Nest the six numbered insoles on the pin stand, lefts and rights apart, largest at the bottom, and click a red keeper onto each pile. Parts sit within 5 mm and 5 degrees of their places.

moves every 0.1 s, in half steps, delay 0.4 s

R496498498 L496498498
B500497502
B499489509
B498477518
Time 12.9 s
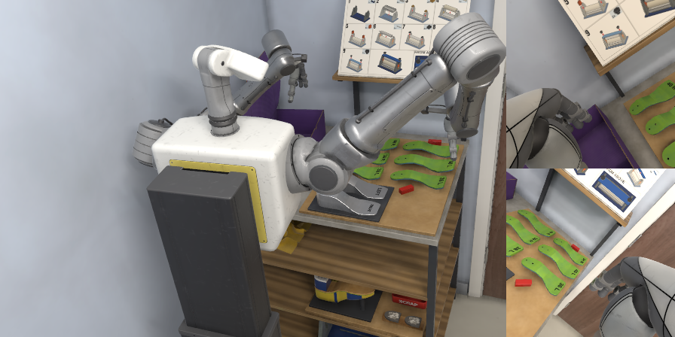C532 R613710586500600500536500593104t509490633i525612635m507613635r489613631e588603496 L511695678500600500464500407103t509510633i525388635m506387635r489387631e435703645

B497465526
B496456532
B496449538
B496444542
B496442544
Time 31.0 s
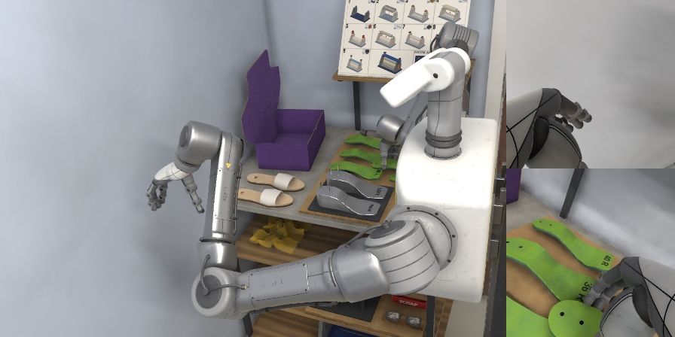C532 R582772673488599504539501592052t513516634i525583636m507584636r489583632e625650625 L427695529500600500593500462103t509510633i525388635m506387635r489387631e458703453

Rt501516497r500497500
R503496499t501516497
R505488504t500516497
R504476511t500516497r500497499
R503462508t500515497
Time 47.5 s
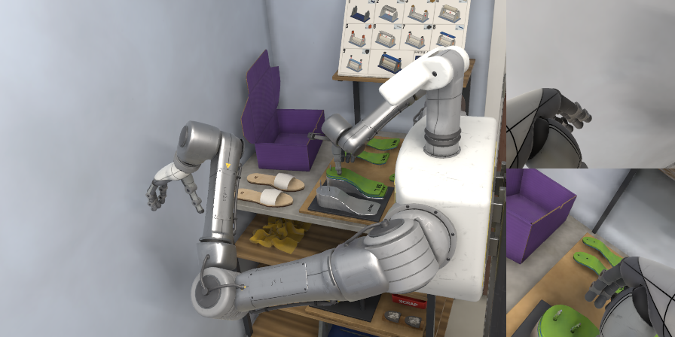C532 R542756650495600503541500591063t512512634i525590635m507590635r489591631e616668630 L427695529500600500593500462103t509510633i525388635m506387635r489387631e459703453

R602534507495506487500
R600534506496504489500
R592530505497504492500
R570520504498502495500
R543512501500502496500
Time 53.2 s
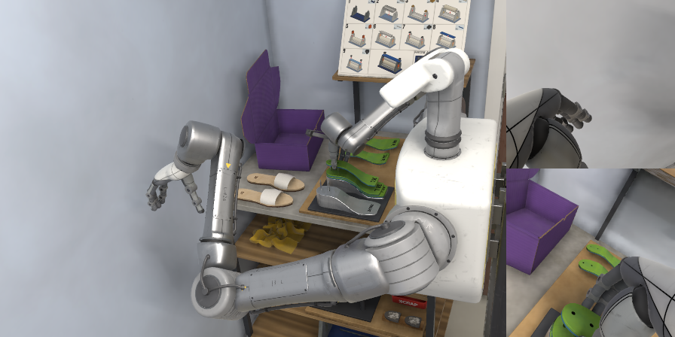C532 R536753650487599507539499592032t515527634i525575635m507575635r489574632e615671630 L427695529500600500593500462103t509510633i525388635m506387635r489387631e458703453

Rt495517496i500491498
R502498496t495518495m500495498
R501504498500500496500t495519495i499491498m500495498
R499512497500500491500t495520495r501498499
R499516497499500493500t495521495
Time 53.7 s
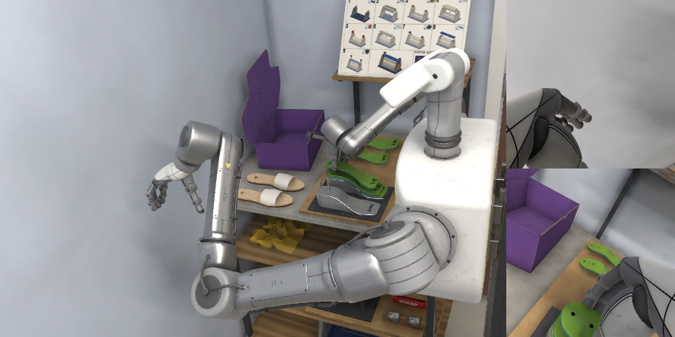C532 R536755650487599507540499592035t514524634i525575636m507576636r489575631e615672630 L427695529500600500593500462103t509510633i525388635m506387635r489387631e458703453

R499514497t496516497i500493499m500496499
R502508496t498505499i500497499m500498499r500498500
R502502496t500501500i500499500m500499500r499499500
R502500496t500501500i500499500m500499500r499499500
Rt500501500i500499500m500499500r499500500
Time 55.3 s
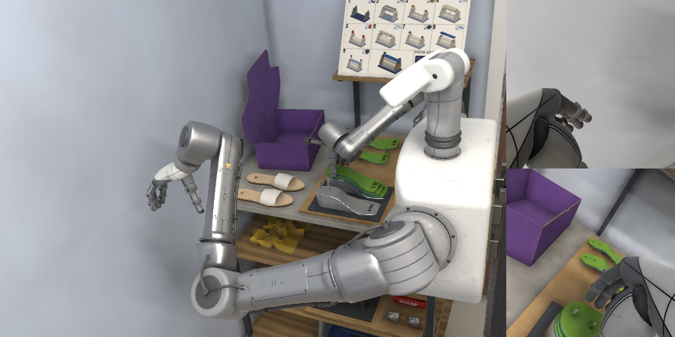C532 R536759650492599506539498592061t512512634i525589635m507589635r489590631e613676630 L427695529500600500593500462103t509510633i525388635m506387635r489387631e458703453

R503484499t499496500i500503500m500504500r500504500
R503470503
R506458516i500503500
R511456531
R517466547499500497500
R521480563
R524498580500500496500
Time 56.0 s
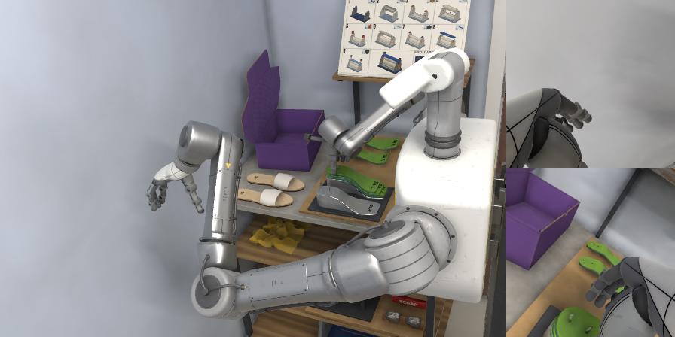C532 R536755651492599506539498592065t512510634i525591635m507592635r489592631e613674630 L427695529500600500593500462103t509510633i525388635m506387635r489387631e458703453

R530512591498502495500
R530522596497502492500e492514503
R530528596497502492500e486526507
R529530595499502493500e480542507
R530532596500502491500e473550506
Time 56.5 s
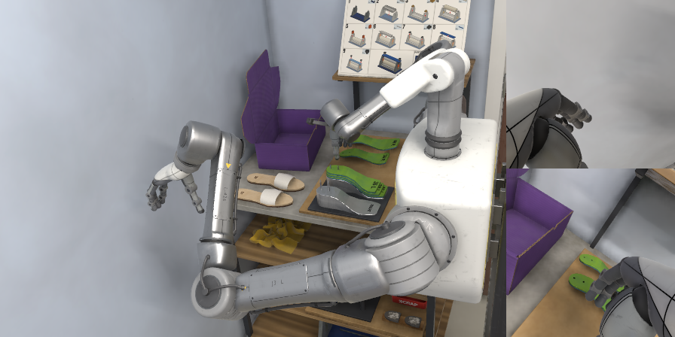C532 R542750667495600505540498592066t512510634i525592635m507592635r489593631e616665629 L427695529500600500593500462103t509510633i525388635m506387635r489387631e458703453

R530530596500502491500
R530530596500502491500
R530532596500502491500
R529532595499502493500
R527530590499502493500
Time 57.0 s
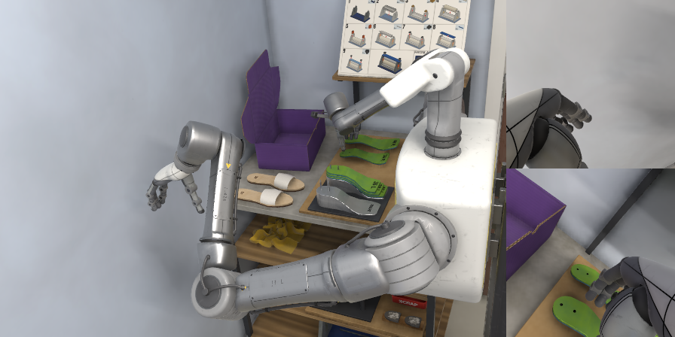C532 R550758694502600500541499591066t512510634i525592635m507592635r489593631e613672630 L427695529500600500593500462103t509510633i525388635m506387635r489387631e459703453

R526528581501502494500
R518520558
R511510535503500497500
R507502514
hold
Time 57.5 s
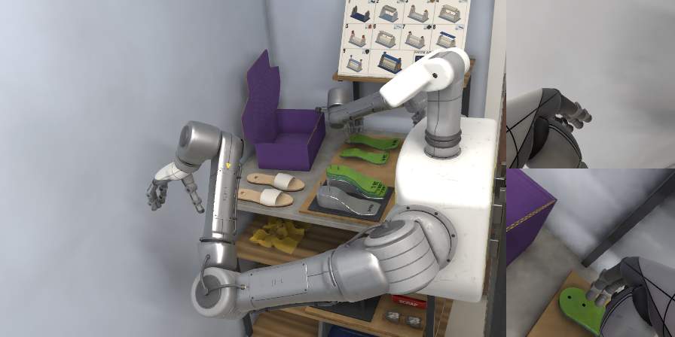C532 R558767720509600496543500590067t512510634i525592635m507592635r489593631e599687631 L427695529500600500593500462103t509510633i525388635m506387635r489387631e459703453

hold
hold
hold
hold
R501496494
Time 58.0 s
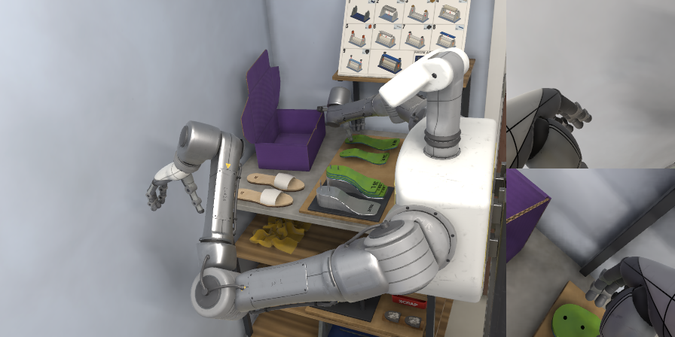C532 R560770727510599497543498590067t512510634i525592635m507592635r489593631e588694630 L427695529500600500593500462103t509510633i525388635m506387635r489387631e459703453

hold
hold
hold
R503502497
R503508499499500502500
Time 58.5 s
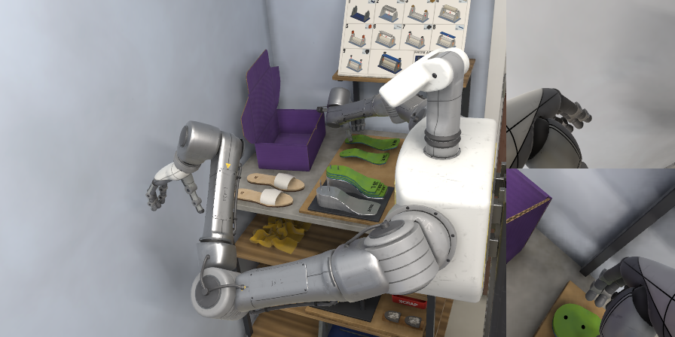C532 R560770727511599497543498590067t512510634i525592635m507592635r489593631e588694630 L427695529500600500593500462103t509510633i525388635m506387635r489387631e459703453

R504516500
R504518500497500501500t500503500i500498500m500498500r500498500
R503518497t501507500i500494500m500495500r500495500
R502510496t502510500i500491500m500492500r500492500
R502504494t502511500i500489500m500490500r500490500
Rt500501500i500493500m500489500r500489500
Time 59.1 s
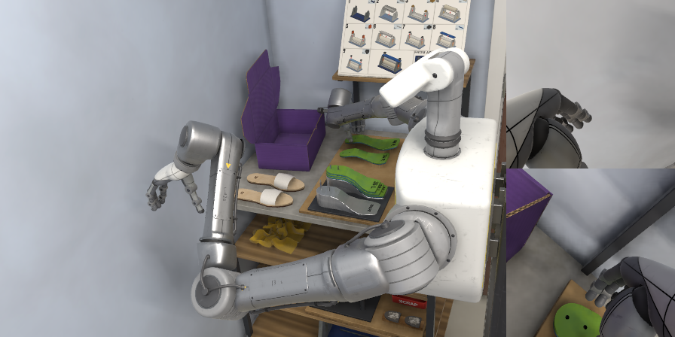C532 R561772727510599497543499590067t512510634i525592635m507592635r489593631e586696629 L427695529500600500593500462103t509510633i525388635m506387635r489387631e459703453

Rt500502500i500499500m499500500r500496500
Rt501510499i499497499m500501499r500499500
R502498494t502519498i499495499m500501499
Rt501520497i499493499m500497499r500499500
Rt501518497i500490499m500494499
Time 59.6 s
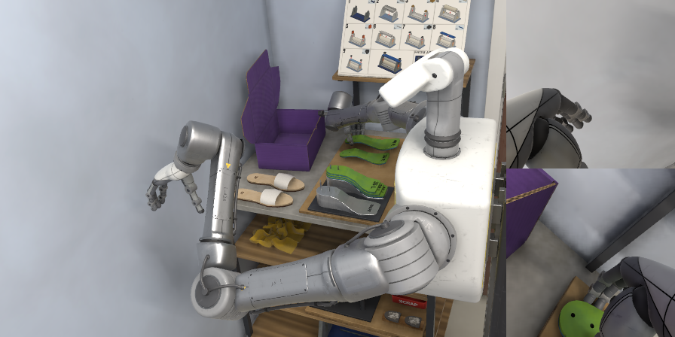C532 R561775728510599495543500590052t513515634i525584635m507584636r489583631e581699628 L427695529500600500593500462103t509510633i525388635m506387635r489387631e459703453

Rt501517497r500497499
R502494494t501516498
R501484492t501516498
R501470487t500515498
R497454472t500514498i499491499r500498500e552458516
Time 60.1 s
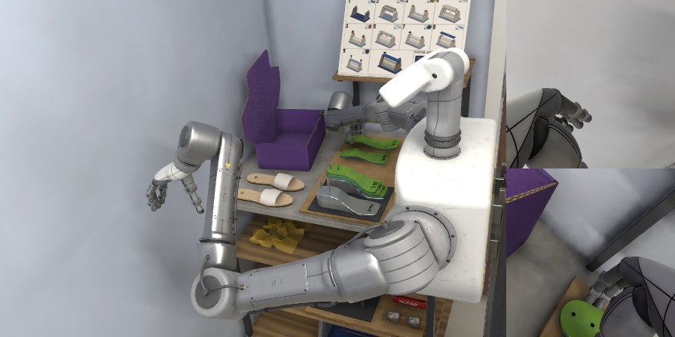C532 R561775728510599495543500590049t513519634i525584635m506584635r489583632e581699628 L427695529500600500593500462103t509510633i525388635m506387635r489387631e459703453

R489442454501500503500t500516497i499488498m500493499
R482442431500500504500t500516497r500498500
R474448415500500504500t500516497r500498500
R470460404500500504500t500516497i499490499r500498500
R469468401499500506500t500516497r500498500
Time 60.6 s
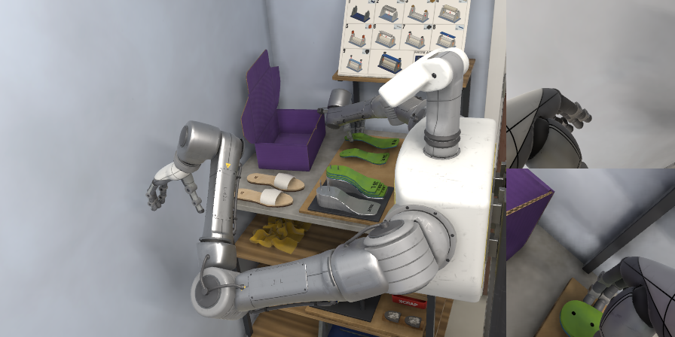C532 R560771726510599496543499590044t514522634i525582635m507582635r489581631e589694630 L427695529500600500593500462103t509510633i525388635m506387635r489387631e459703453

R467472399499500506500t500515497r500498500e529460499
R468474397499500506500t499515497r500498500e520464500
R468476397500500509500t500516497i499489498m500494499e519470497
R467476399500500509500t499516497r500498500e512478498
R467476399501500507500t499516497e504484502
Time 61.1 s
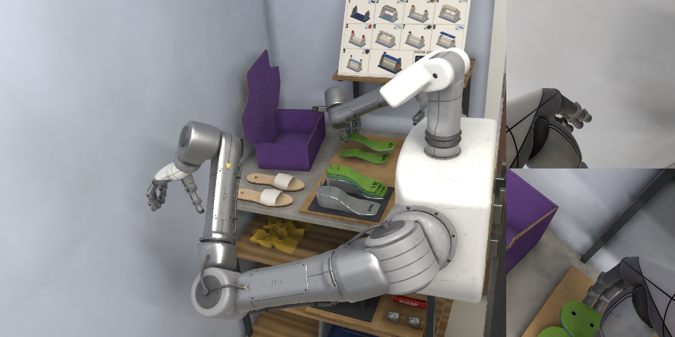C532 R553759704506600499543499590041t514523634i525580635m507580635r489579631e608678631 L427695529500600500593500462103t509510633i525388635m506387635r489387631e459703453

R467478399501500507500t499516496r500498500
R467476399501500507500t499516496r500497499
R468478397501500507500t499515496
R467478399501498507500t498515497
R466476398501498507500t498515497
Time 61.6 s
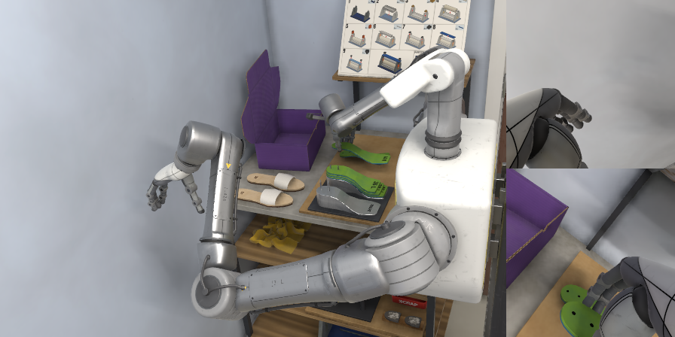C532 R544753678499600502543499590038t514524634i525578635m507578635r489577631e613669630 L427696529500600500593500462103t509510633i525388635m506387635r489387631e458703453

R466478398499500506500t498515497r500499500
R466480398500500504500t498515497
R468484403500500504500t498514496e459548504
R471490411500500504500t498514496r500498500e455548502
R478498434t497514496e461542500
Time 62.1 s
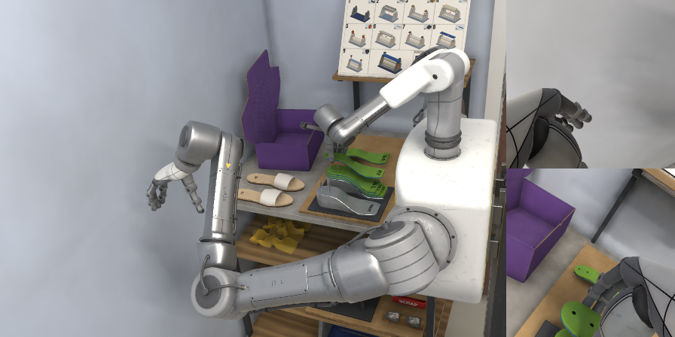C532 R534748652492600505542499591036t514525634i525578635m507578635r489576631e612670630 L427695529500600500593500462103t509510633i525388635m506387635r489387631e458703453

R485504459t497514497e470532500
R493504480t497514497
Rt497514497
Rt497515497i499489498m499495499
Rt497515497r500498500
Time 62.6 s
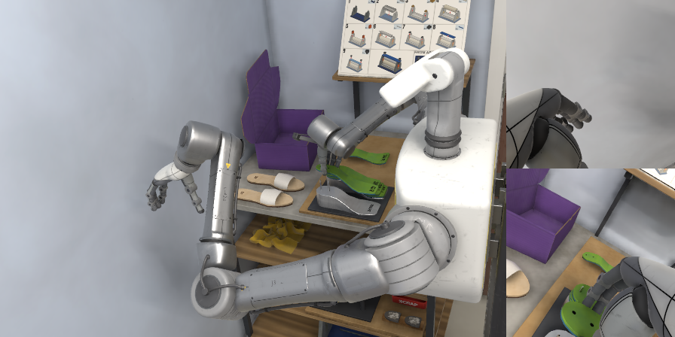C532 R526745629488599506542499591036t515526633i525578635m507577635r489576631e603681631 L427695529500600500593500462103t509510633i525388635m506387635r489387631e459703453

Rt497516496
Rt497516496i499491498
R501498498t496516496r500498499
R500498500t496516496
Rt496516496
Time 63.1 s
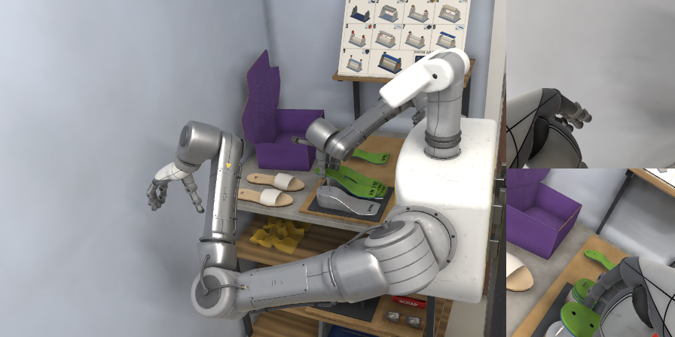C532 R525745627489599506542500591035t514525634i525576635m506576635r489575631e602683631 L427695529500600500593500462103t509510633i525388635m506387635r489387631e459703453

Rt496516496
Rt495516496r500499500
Rt495516496
R503502497501498498500t495516496
R503512497503494497500t495516496
R501522498503494497500t495516496
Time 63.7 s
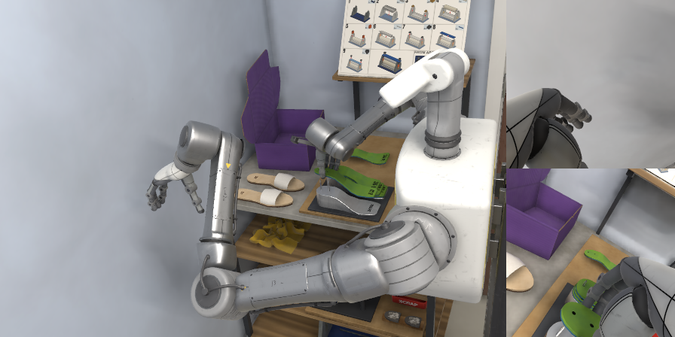C532 R525746627489599505542500591035t514525634i525576635m506576635r489575631e602683631 L427695529500600500593500462103t509510633i525388635m506387635r489387631e459703453

R501526498t494516496
R503524497t494516496
R503518497t494516496i500491498
R502514496t494516496
R501510498t494516496
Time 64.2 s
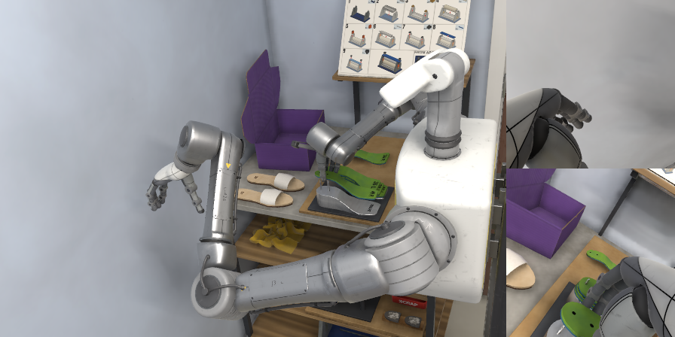C532 R525749627490599507539498592035t514525634i525576635m506576635r489575631e601685631 L427695529500600500593500462103t509510633i525388635m506387635r489387631e458703453

R501506498t493516496
Rt493516496
Rt493516496
Rt493516496m501496499
Rt493517495
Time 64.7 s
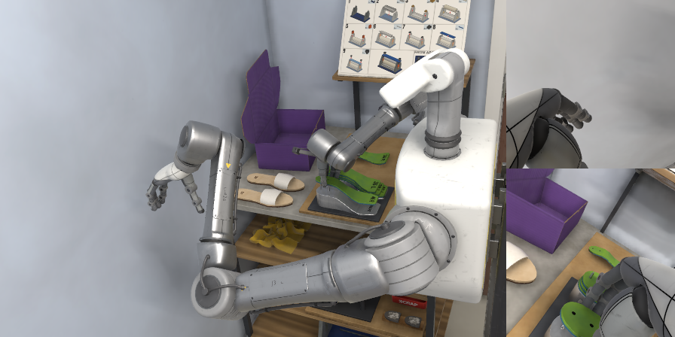C532 R525754627490599507539498592035t514525634i526576635m506576635r489575631e601688630 L427695529500600500593500462103t509510633i525388635m506387635r489387631e458703453

R499502497500500496500t493518495
R499510497496502489500t493519495r501499500
R499518497494504489500t493520495
R499526497t494520495
R499526497t494521495m499492497r500499500
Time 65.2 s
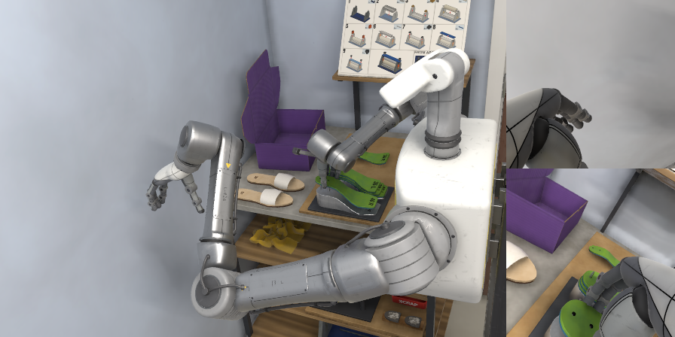C532 R525754628490599507539498592041t514521634i526578635m507579636r489575631e601688630 L427695529500600500593500462103t509510633i525388635m506387635r489387631e459703453

R502524496t494521496
R502518496t497511498i499494499m500496498r500499500
R502510496t500501500i500499500m501500500r500500501
Rt500501500i500500499r500501501
R500500496t500501500m500499500
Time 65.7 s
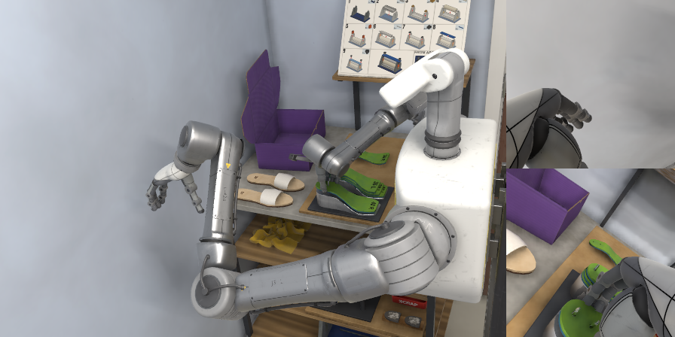C532 R525760628497600504541498591045t513519634i526580636m507580636r489576631e598692630 L427695529500600500593500462103t509510633i525388635m506387635r489387631e459703453

Rt500501500i500499500m500499500r500502500
Ri500499500m500500499r500502500
Rt500497499i500502500m500503499r500507500
Rt499494499i499506499m499507498r500513500
R501498498t499493499i498507499m498507498r500516500
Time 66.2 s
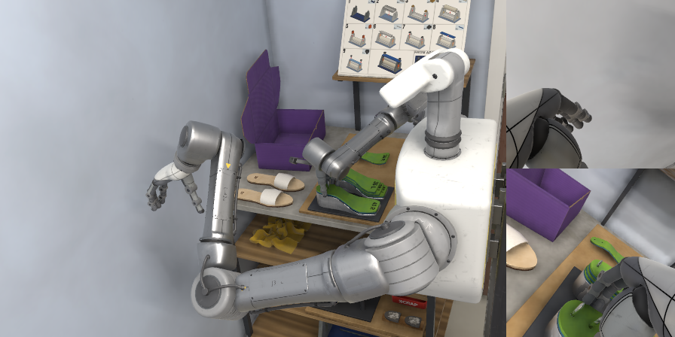C532 R525762628497600504541498591051t513517634i527584635m508584637r489576631e598694629 L427695529500600500593500462103t509510633i525388635m506387635r489387631e459703453

Rt499496500i498505500m499504499r500514500
Rt500500501i499501501m499500500r500504500
Rr500498500
Rm500499500
Rt500501500i500499500
hold
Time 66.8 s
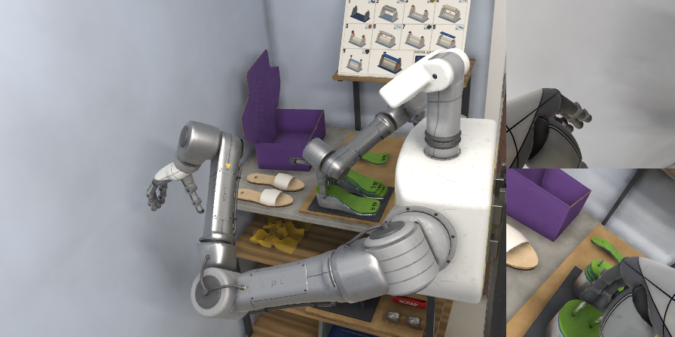C532 R525762627497600504541498591066t512510633i525591635m506592635r489593631e598694629 L427695529500600500593500462103t509510633i525388635m506387635r489387631e459703453

hold
R503484499t500499500i500501500r500501500
R504468500m500501500
R512450507
R522442514e516444509
R535448526501500498500
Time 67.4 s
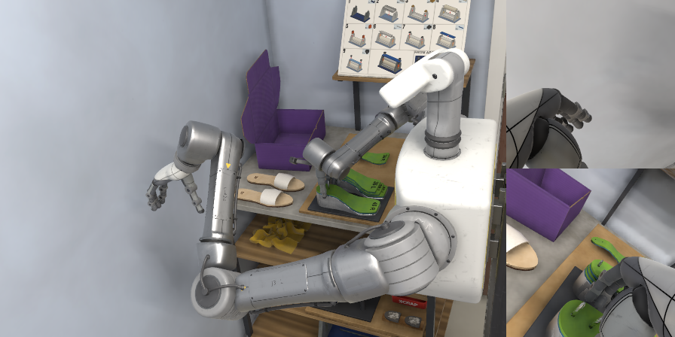C532 R525762627496600504541498591063t512512634i525590636m506590635r489591631e598694629 L427695529500600500593500462103t509510633i525388635m506387635r489387631e458703453

R547462538
R559478550499500497500
R570492559
R577506564497500497500
R580514567497500497500
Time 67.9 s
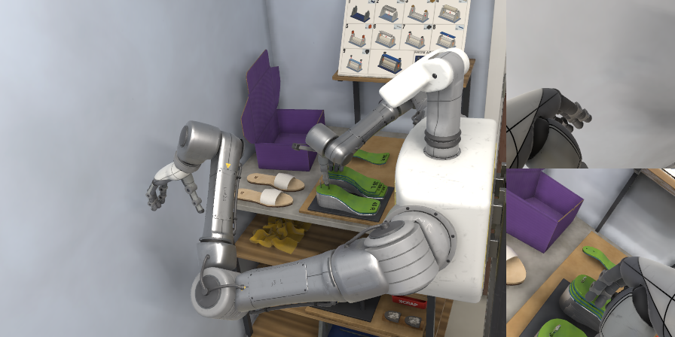C532 R530751631497600504541497591064t512511634i525591636m506591635r489592631e603682631 L427695529500600500593500462103t509510633i525388635m506387635r489387631e459703453

R581518570499502497500
R581518570500502496500
R580520567498502495500
R580520567498500495500
R582518568499500497500
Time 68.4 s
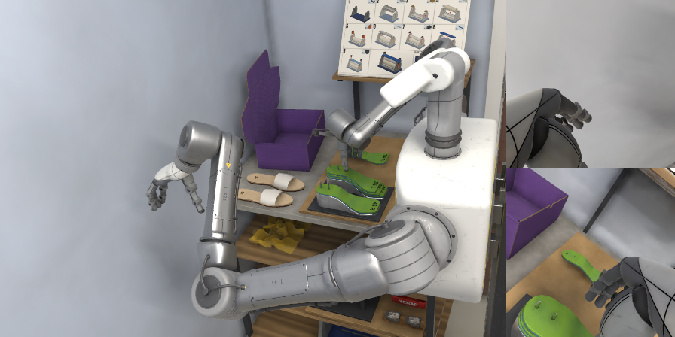C532 R548751647499600502541499591064t512511634i525591636m506591635r489592631e618661629 L427695529500600500593500462103t509510633i525388635m506387635r489387631e459703453

R582518568499502497500
R581520570498502495500
R581520570
R582520568500500496500
R582520568500502496500
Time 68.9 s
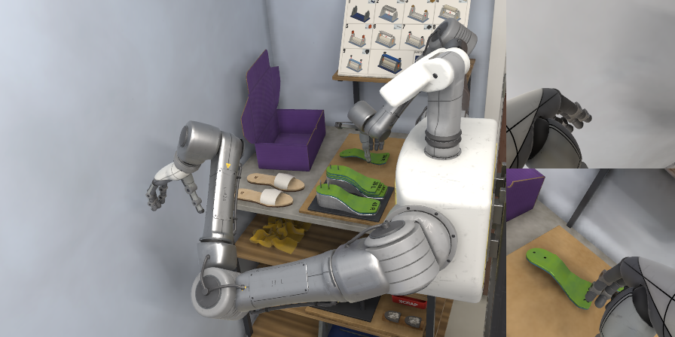C532 R570757666503600499541499591064t512511634i525591636m506591635r489592631e623647625 L427695529500600500593500462103t509510633i525388635m506387635r489387631e459703453

R580520567500502496500
R580520567500502496500
R577520564
R570518559501500498500
R553514543501500498500
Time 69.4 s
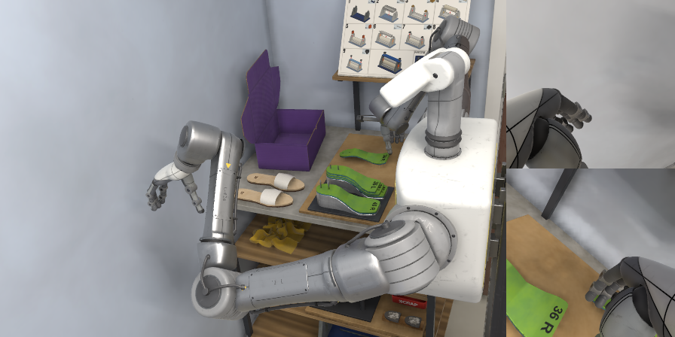C532 R592763685507600497542500591064t512511634i525591636m506591635r489592631e624646624 L427695529500600500593500462103t509510633i525388635m506387635r489387631e459703453

R533508525
R514502508
R504498500
hold
hold
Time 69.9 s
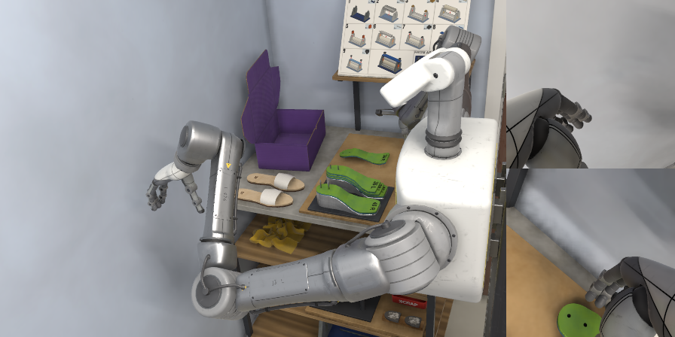C532 R611768701509599495543501590064t512511634i525591636m506591635r489592631e626654625 L427695529500600500593500462103t509510633i525388635m506387635r489387631e459703453

R501506498
R501512498
R502518496
R502522496t500501500i500499500m500498501r500498500
R502520496t501505500i500496500m500495500r500495500
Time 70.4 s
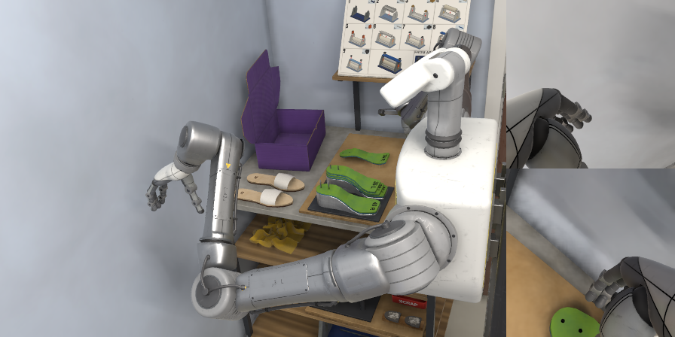C532 R613769703509599496543500590064t512511634i525591636m506591635r489592631e627655625 L427695529500600500593500462103t509510633i525388635m506387635r489387631e458703453

R501516498500500500500t501508500i500492500m500492500r500491500
R501506498t502510500i500490500m500490500r500490500
Rt502511500i500489500m500489500r500489500
Rt500502500i500499500m500500499r500496500
Rt500510499i500498499m500500499r500499500
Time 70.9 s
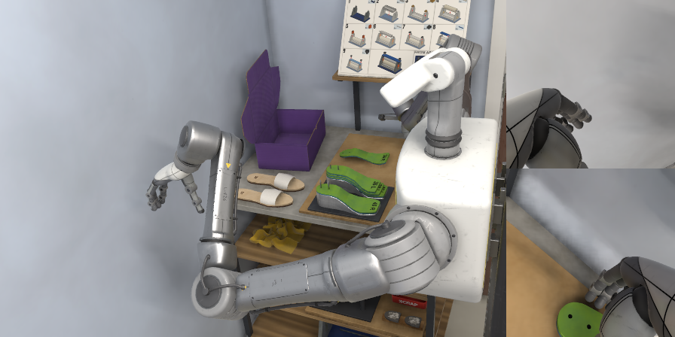C532 R613775703509599496543500590062t512512634i525590636m506589636r489590631e627661625 L427695529500600500593500462103t509510633i525388635m506387635r489387631e459703453

Rt501517497i499495498m500500499r500499500
Rt501518496i499492498m500497499
Rt501518497i499489499m500493499r500497499
Rt501516497i500488499
R500496496t500515497
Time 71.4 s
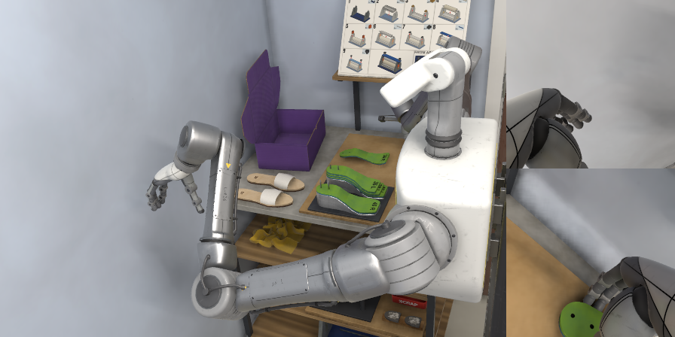C532 R613776703509599495543500590051t513516634i525583636m506583635r489581632e627662625 L427695529500600500593500462103t509510633i525388635m506387635r489387631e458703453

R497484492t500516497
R492470488t500516497i499491498
R474456474t500517497i499490498m500494499r500498500
R455450457t500516497i499490498
R438452443501500503500t500516497m500494499r500498500
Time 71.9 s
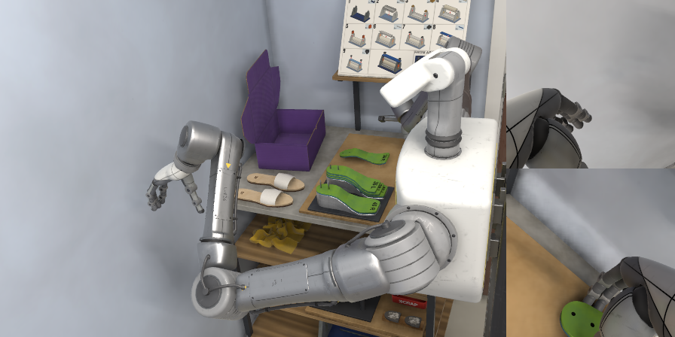C532 R613776703509599495543500590044t514520634i525581636m506581635r489580631e627662625 L427695529500600500593500462103t509510633i525388635m506387635r489387631e458703453

R427458432502500505500t500515497r500498500
R422466427502500505500t500515497r500498500
R421472427501500507500t500516497i499490498r500498500
R420474424501498507500t499515497m500495498r500498500
R421474425501498507500t499515497m500494499r500498500
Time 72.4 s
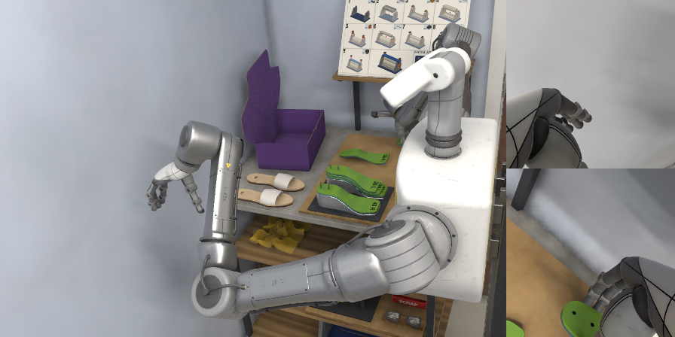C532 R603766695509600496543499590040t514523634i525579635m507579635r489579631e625650624 L427695529500600500593500462103t509510633i525388635m506387635r489387631e458703453

R420476424501500507500t499515497i499490499r500497500
R420476424501500507500t499515497
R421476425501500507500t499515497
R421476427501498507500t499515497i499491498r500497499
R421476427501498507500t499515497
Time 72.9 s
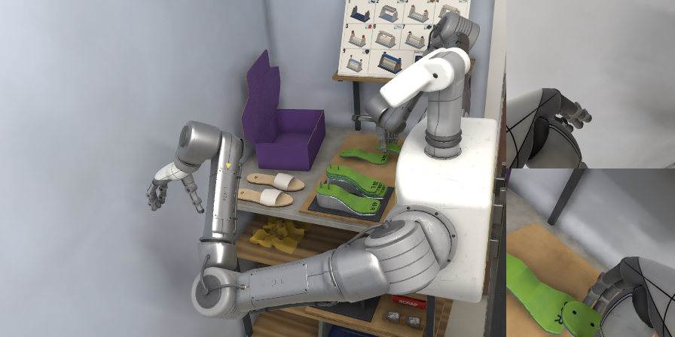C532 R582758676503600500542499591038t514524634i525578635m507578635r489577631e623643623 L427695529500600500593500462103t509510633i525388635m506387635r489387631e458703453

R421476425503500508500t498515497e484554517
R421476425503500508500t498515496
R419476426501498507500t498515496
R421478427501498507500t498515496
R421480427t498514497
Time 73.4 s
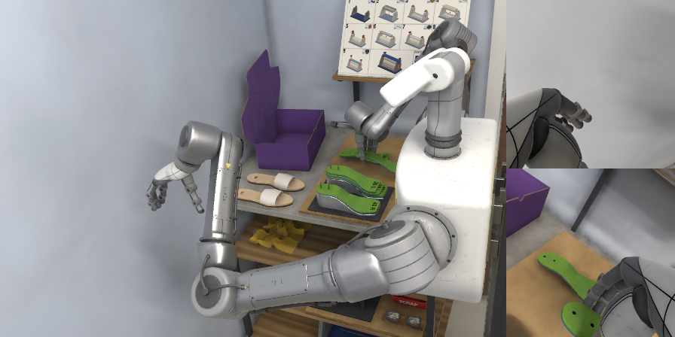C532 R559752657497600502542499591036t514525634i525577635m507576635r489575631e622649625 L427695529500600500593500462103t509510633i525388635m506387635r489387631e459703453

R424482428500500504500t497514497
R429488432500500504500t497514497
R448496449t497516496i499490498m500494498
R470504469t497516496
R488504486t497516496
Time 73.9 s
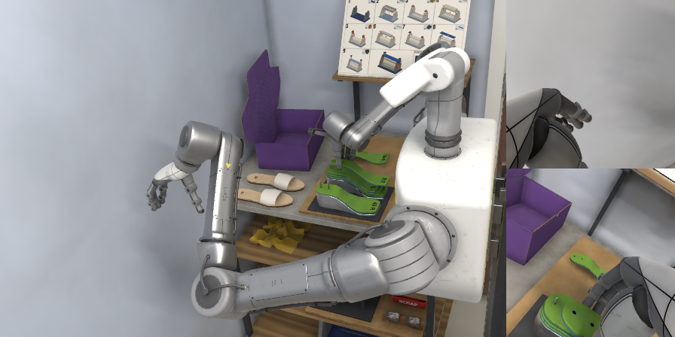C532 R537746638491599505541499591035t515526633i525576635m507576635r489575631e614669630 L427695529500600500593500462103t509510633i525388635m506387635r489387631e459703453

Rt497516496
Rt497516496
Rt497516496
R502500496502498501500t496516496
R502508496504496500500t496516496
